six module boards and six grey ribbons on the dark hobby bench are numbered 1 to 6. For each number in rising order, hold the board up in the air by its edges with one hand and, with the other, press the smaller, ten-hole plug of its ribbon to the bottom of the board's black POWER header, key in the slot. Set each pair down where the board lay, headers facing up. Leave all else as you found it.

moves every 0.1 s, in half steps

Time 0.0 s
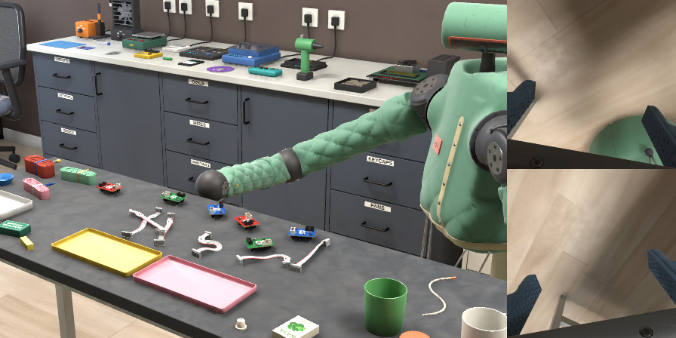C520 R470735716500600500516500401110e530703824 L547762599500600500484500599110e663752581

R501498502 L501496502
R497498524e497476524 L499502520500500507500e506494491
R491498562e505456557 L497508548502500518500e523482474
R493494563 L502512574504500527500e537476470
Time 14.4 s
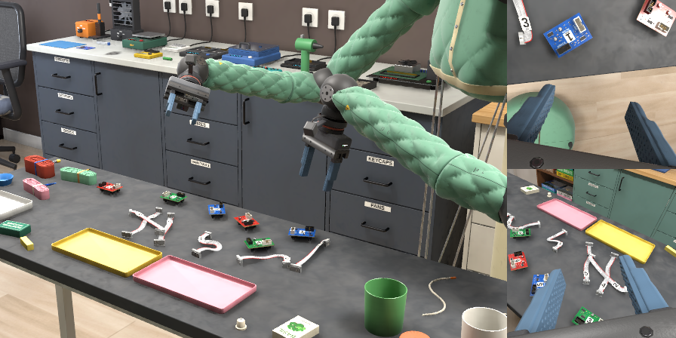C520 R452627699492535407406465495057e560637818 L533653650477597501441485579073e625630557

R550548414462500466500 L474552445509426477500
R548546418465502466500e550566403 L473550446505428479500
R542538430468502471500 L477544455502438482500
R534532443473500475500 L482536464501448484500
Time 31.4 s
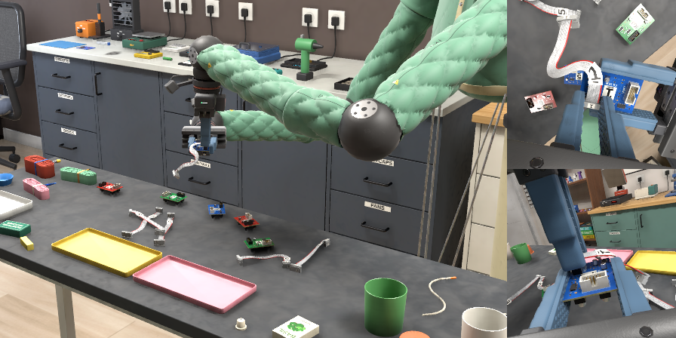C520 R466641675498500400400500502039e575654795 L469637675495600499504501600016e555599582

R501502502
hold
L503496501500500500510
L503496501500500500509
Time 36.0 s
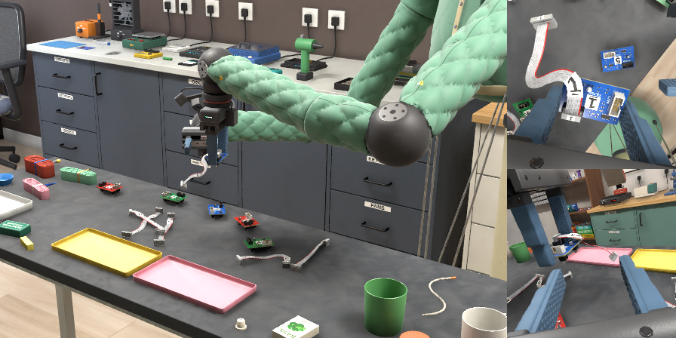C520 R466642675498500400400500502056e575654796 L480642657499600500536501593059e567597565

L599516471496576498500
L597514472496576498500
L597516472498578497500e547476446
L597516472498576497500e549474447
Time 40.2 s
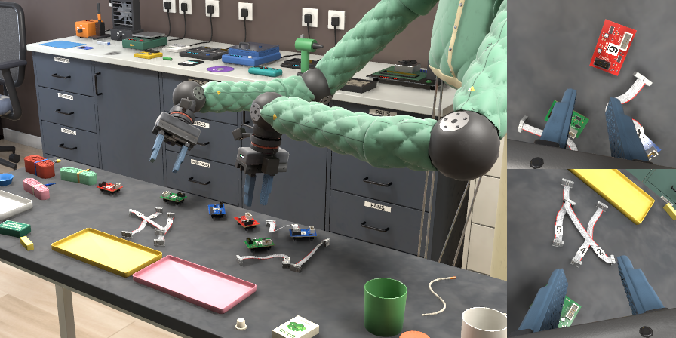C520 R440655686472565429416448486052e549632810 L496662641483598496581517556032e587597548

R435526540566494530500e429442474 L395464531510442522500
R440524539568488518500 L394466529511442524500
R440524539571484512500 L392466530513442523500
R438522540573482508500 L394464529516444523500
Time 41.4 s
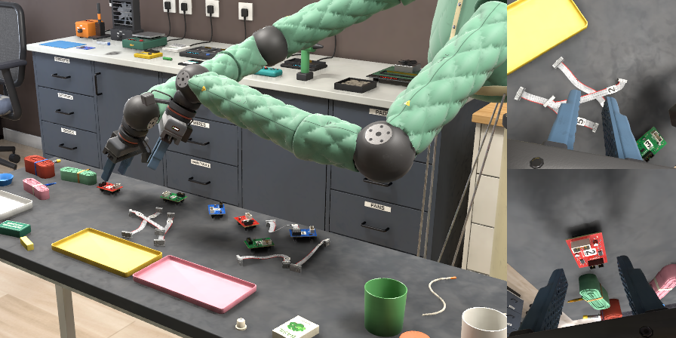C520 R405668707457586529444500417052e514595784 L438644656451587490485503599024e562609582

hold
hold
hold
R502500499 L500500500
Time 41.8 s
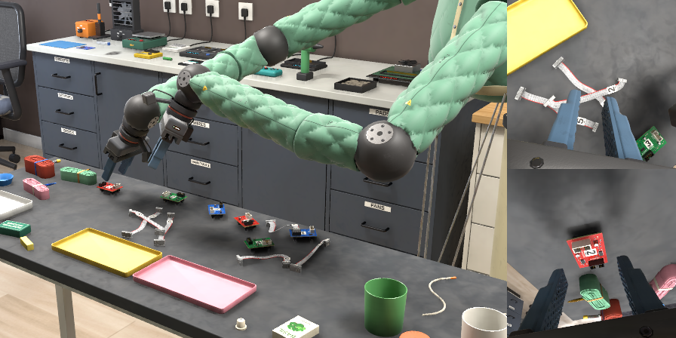C520 R405668707457586528444500417052e514596783 L438644656451587490485503599024e563610582

R503500498 L502500499
hold
hold
hold
hold
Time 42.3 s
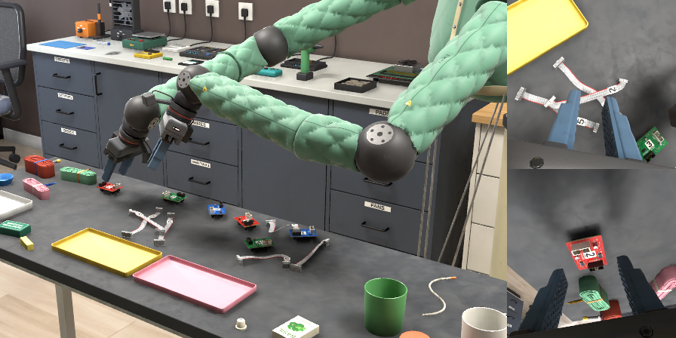C520 R406669706457586528444500417052e514596783 L438644656451587490485503599024e563610581

R496510508e491494470 L501498502
R487524513e488488465
R484528516501502502500e492494460
R486524515
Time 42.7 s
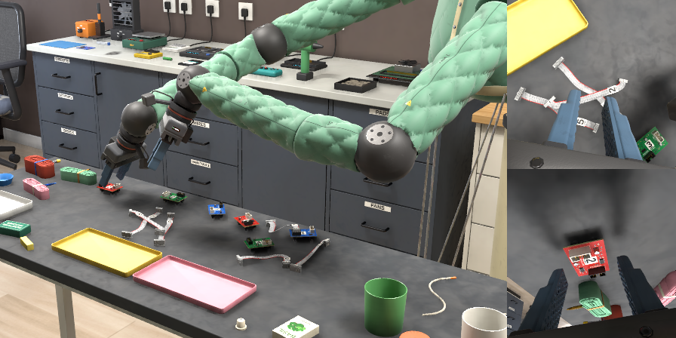C520 R403674708457585529444500417052e513594781 L438645656451587490485503599024e563610581

R487524516
R487524516500500500500
R492514510
R499500503500500500460
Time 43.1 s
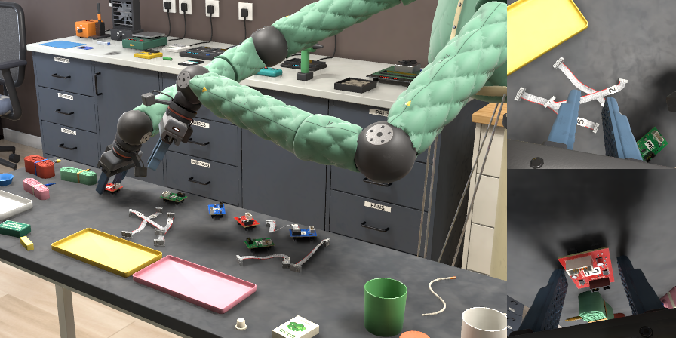C520 R400679711457585529443500418052e513595779 L438645656451587490485503599024e563610581

R503496501500500500460
R503496501500500500460
R503496501500500500490
R503492501500500500490 L499500503
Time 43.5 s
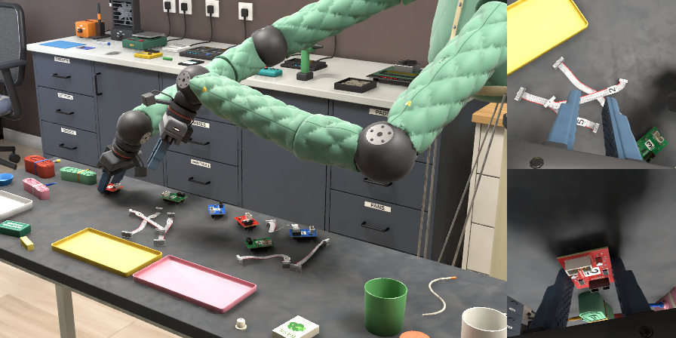C520 R400679711457586530443500418039e513595779 L438645656451587490485503599024e563610581

R503472501500500500490 L494514512
R503450501498502501500 L486534522
R503444501490514500500 L481552532
R504450502480530499500 L474562540
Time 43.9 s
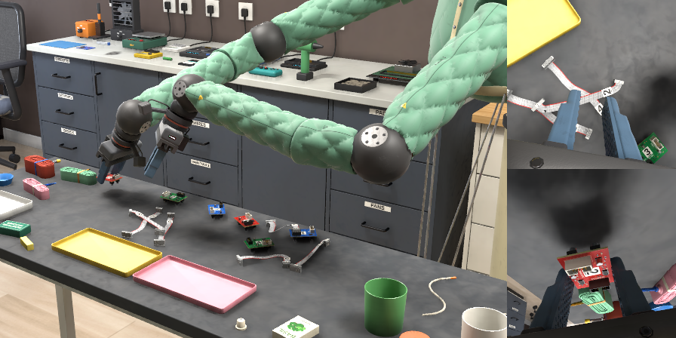C520 R400671711459586529440498420039e512592782 L435652660451587490485503599024e561613587

R506464501471546500500 L472566541
R509474499463558503500 L472566541e475514563
R509482496461562503500 L478554532
R508480497461562500500e510522479 L484540526
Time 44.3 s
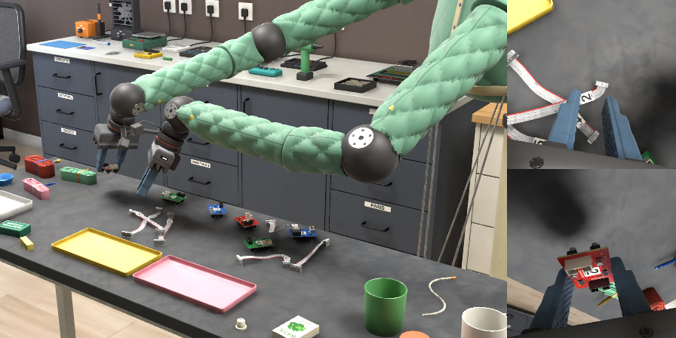C520 R401665711468592521414480454039e513594784 L429667668451587490485503599024e558616598

R508478497463564499500e508522473 L493522515
R509480496466566497500
R509478496469566494500
R509480496470566492500
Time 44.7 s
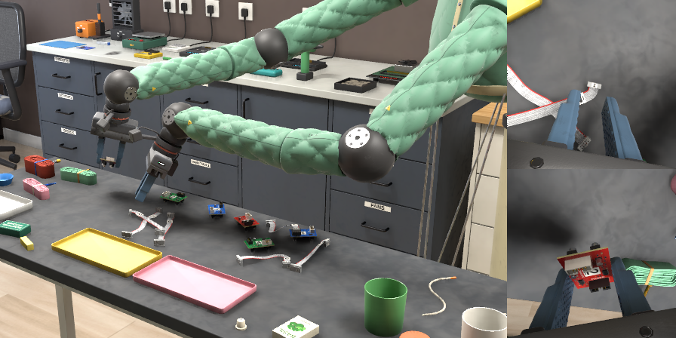C520 R402662710476597510403476500039e515598784 L427670670451587490485503599024e557617600

R509480496470568489500
R507478495473568489500
R507476495477568487500e502508460
R508478497477568484500 L503496501
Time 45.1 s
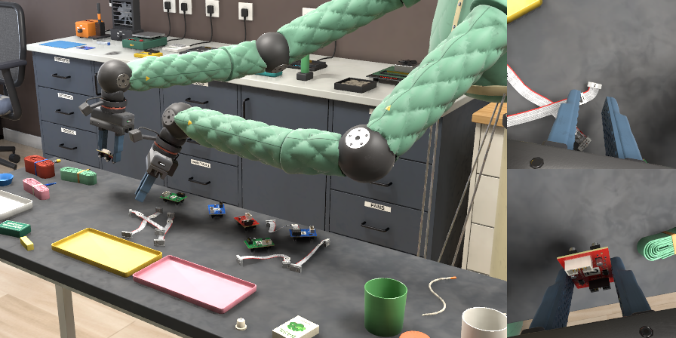C520 R403657709488599497419492558039e516601782 L427670670451587490485503599024e557617600

R509480496479568480500
R509476496479568480500
R509476496482568478500
R508476497485568474500
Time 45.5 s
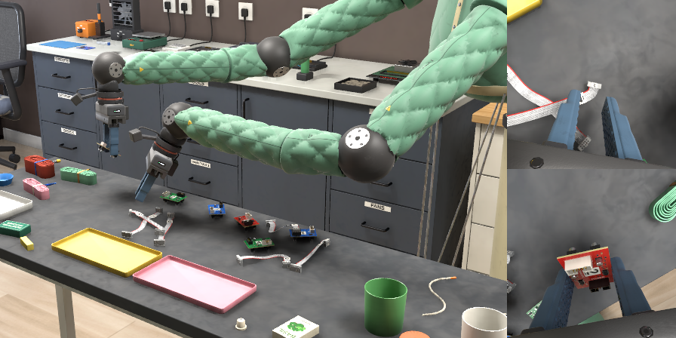C520 R405653709499599485460514591039e517603780 L427670670451587490485503599024e557617600

R509476496488566472500
R509476496490568471500e492488452
R508476494491568470500
R509478496493566468500
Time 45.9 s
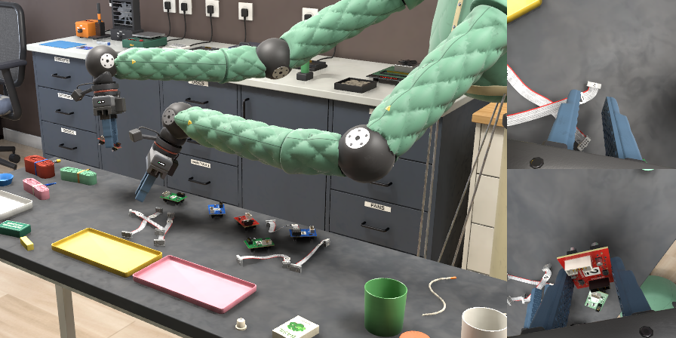C520 R406649708510596474514525596039e517603775 L427670670451587490485503599024e557617600

R509476496495564467500
R509476496497564463500
R508476497499562460500
R508476497499562460500
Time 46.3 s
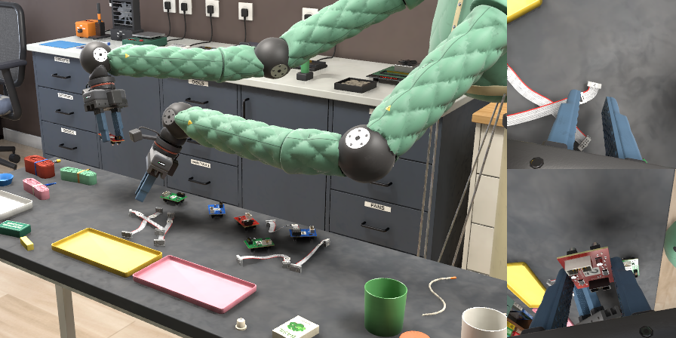C520 R407644707521591463564516576039e516601771 L427670670451587490485503599024e557617600

R509476496501554466500e486476461
R508480497501542473500e488476465
R506488498500524486500
R504492499499508496500
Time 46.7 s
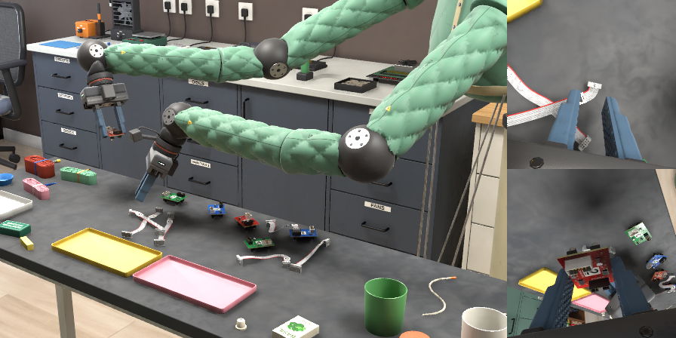C520 R408641707526586456586501551039e516602769 L427670670451587490485503599024e557617600

hold
R502496499
hold
hold
